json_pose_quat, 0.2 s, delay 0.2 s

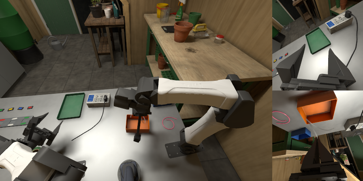R 212 -91 157, 59 -11 -80, 18 98 -1, 3. L 274 332 133, 88 -22 -41, -43 -73 -53, 75. Camera -82 -15 645, 67 -13 -73, -18 -98 0
{"right": {"position": [0.212, -0.091, 0.157], "rotation": [0.314, 0.084, 0.945, -0.031], "gripper": 0.003}, "left": {"position": [0.274, 0.332, 0.133], "rotation": [0.100, -0.763, 0.351, -0.534], "gripper": 0.075}}

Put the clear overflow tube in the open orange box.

{"right": {"position": [0.215, -0.092, 0.143], "rotation": [0.313, 0.084, 0.946, -0.030], "gripper": 0.000}}
